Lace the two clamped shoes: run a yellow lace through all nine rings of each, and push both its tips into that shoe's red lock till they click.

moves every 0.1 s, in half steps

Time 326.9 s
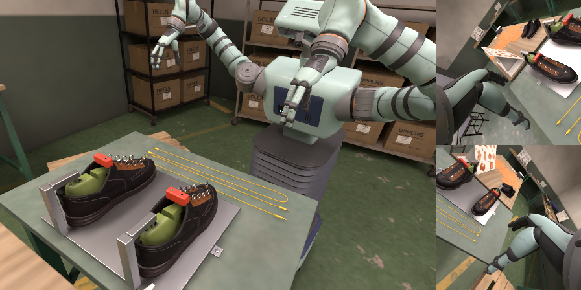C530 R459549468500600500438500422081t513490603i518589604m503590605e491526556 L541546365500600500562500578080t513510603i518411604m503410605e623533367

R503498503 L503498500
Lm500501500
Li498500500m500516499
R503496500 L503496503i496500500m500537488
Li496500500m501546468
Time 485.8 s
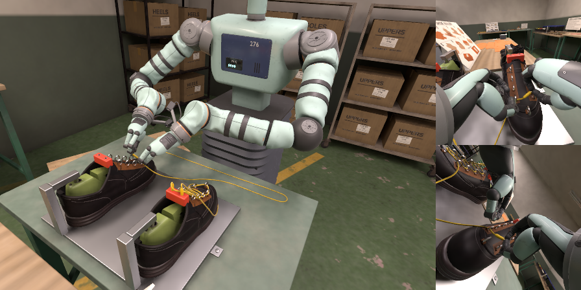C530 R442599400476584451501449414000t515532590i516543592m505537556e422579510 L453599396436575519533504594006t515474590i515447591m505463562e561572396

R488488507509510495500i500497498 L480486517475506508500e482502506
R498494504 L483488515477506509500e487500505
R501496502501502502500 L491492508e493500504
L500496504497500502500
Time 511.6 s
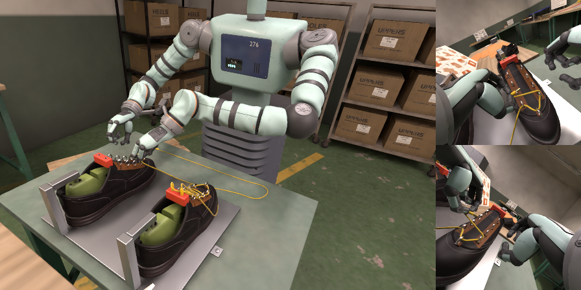C530 R432595406498584446459450424006t514526590i515552591m505536561e428584520 L454597391459591511548511587000t514468590i516456592m506462553e554560391

R525480479504500507500m500500502 L572522449504496507500e580512479
R531488473504502507500 L567532452502498508500e576514488
R536494470503502505500 L555534459502498508500e561512494
R536496470503500505500 L539524472503498505500e541508499
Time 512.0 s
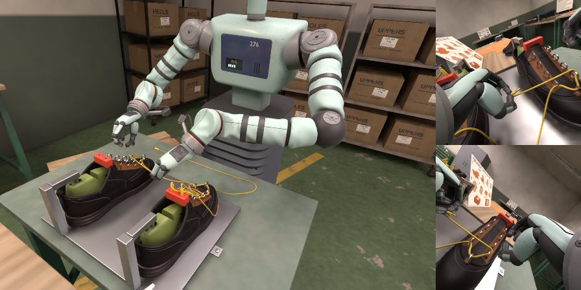C530 R439594400493585448461450423006t514526591i515553591m505536562e430587511 L467604381454588512545512588000t514468590i516456592m506462553e571563388

R533500474505500504500 L515512489
R527504479505502504500 L479502512
R521510485503502505500 L453494527
R514514492 L441490534
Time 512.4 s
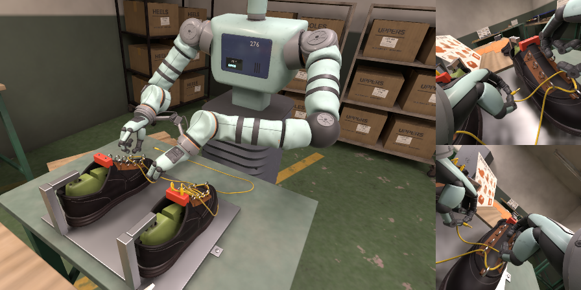C530 R444596395490587451462451422006t514526591i515553591m505536562e435589504 L461605384454588512545511588000t514468590i516456592m506462553e568565389

R508510498501500502500 L446490534
L460488526e457498509
R503498501 L479490515e472494504
L492494507
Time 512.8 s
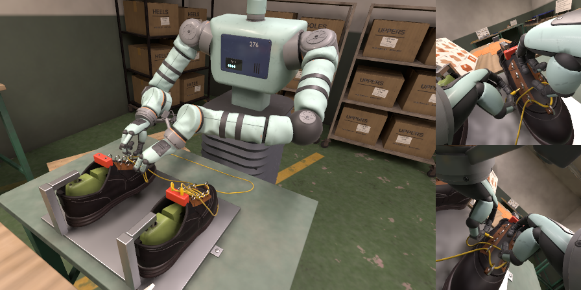C530 R445597395489587451462451421006t514526591i515553591m505536562e436590503 L453604388454588512545512588000t514468590i516456592m506462553e558565392

hold
hold
hold
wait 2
R502500499 L498496501503498498500
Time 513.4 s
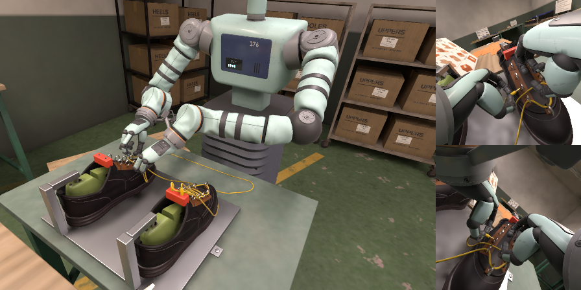C530 R445597395489587452462451421006t514526591i515553591m505536562e436590503 L453604388454588512545512588000t514468590i516456592m506462553e558565392

R502506496498502501500 L495496503507496496500
R503508494497502499500 L491496505
R503508494497502499500 L487492510
R502506496 L485490511
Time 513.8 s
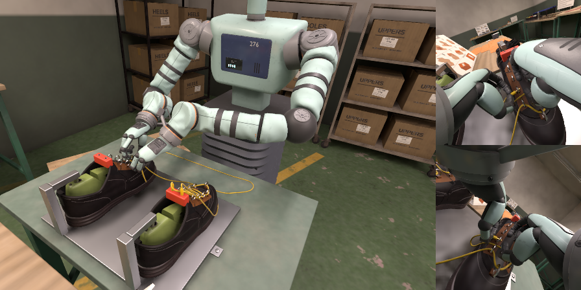C530 R445599393489586450461450423006t514526591i515553591m505536562e437591502 L450603390455588514544508590000t514468590i516456592m506462553e555564393

R502504499 L487490510
R501502497 L492492507
R501502497t500503500i500498500
Rt500505500i500495500
